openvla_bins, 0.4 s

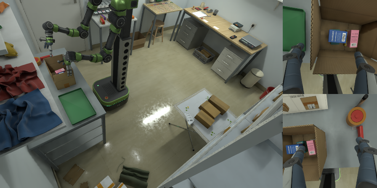R -923 -426 1550, -41 72 56, -58 -68 44, 126, tips 0 -75 145, 12 74 146, -12 74 147. L -721 -239 1502, -38 61 70, -56 -75 35, 126, tips 0 75 146, 12 -74 147, -12 -74 146. Base. Camera 1333, 16 -61 -77

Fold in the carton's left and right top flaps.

125 142 164 124 121 133 255 128 128 128 128 128 128 128 128 128 116 119 129 133 123 133 255 128 128 128 128 128 128 128 128 128 128 128 128
